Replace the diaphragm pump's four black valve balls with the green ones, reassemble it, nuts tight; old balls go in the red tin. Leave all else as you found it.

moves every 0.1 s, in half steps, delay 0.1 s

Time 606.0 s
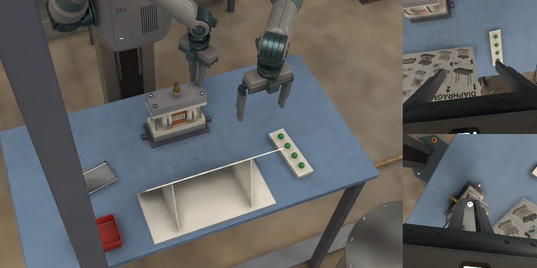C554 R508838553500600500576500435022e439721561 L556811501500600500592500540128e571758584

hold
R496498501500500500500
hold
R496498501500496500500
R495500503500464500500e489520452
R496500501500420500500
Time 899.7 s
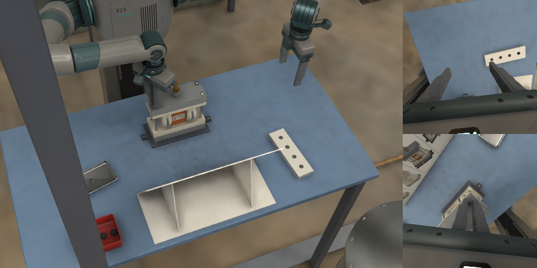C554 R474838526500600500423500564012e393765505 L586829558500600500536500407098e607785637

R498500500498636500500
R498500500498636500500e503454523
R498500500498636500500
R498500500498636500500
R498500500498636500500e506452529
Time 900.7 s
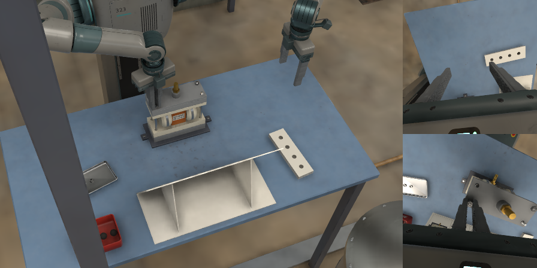C554 R475838527500600501587500549012e394746516 L586829558500600500536500407098e607785637

R498500498498636500500
R498498498498636500500e525442550
R498498498498630500500
R496498497498594502500
R496498497498552502500
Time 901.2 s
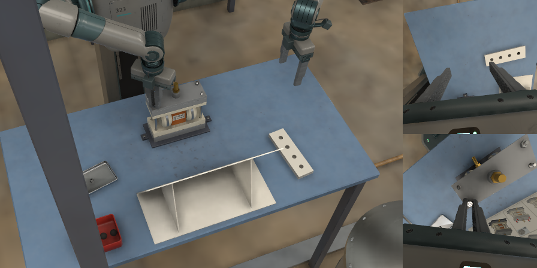C554 R475838527500600501590500457012e397735525 L586829558500600500536500407098e607785637

hold
R496498497498506500500
hold
hold
hold
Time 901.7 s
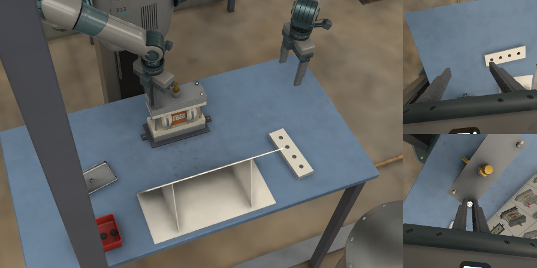C554 R475838527500600501578500437012e398732528 L586829558500600500536500407098e607785637

R496498497498498500510
hold
hold
R497498504
R497498504500476500500
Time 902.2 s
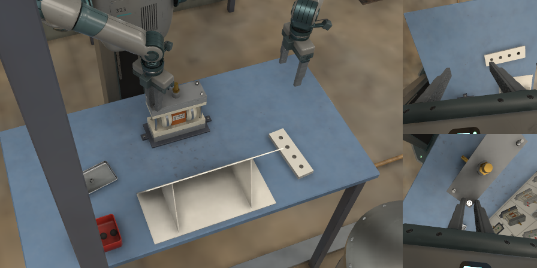C554 R475838526500600500578500438022e398732528 L586829558500600500536500407098e607785637

R497498504500432500500
R498500502502392500500
R498500500500368500500
R498500500500360500500e483562447
R498500502500358500500
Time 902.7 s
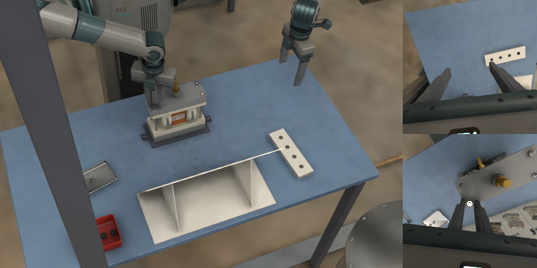C554 R475838526500600500600500490022e396738522 L586829558500600500536500407098e607785637

R498498502500358500500
R498498502502358500500e490558458
R496500501502358500500
R496500501502356500500
R496500501500356500500e497556465
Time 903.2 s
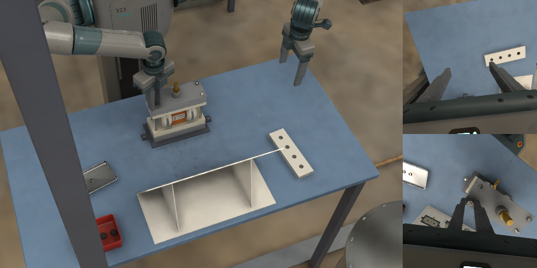C554 R475838526500600500562500579022e393749514 L586829558500600500536500407098e607785637

R498498502500356498500
R498498502500358498500e500550472
R498498502502358500500
R498500502500358500500e503548476
R498500502500356500500
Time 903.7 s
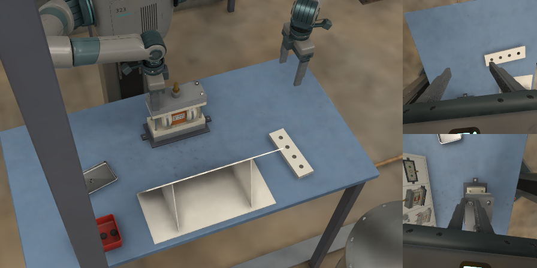C554 R475838526500600500466500594022e392760507 L586829558500600500536500407098e607785637

R498500502500356500500
R498498502500356500500e505546480
R496498501502358500500
R496498499500358500500
R498500500500358500500e508540485
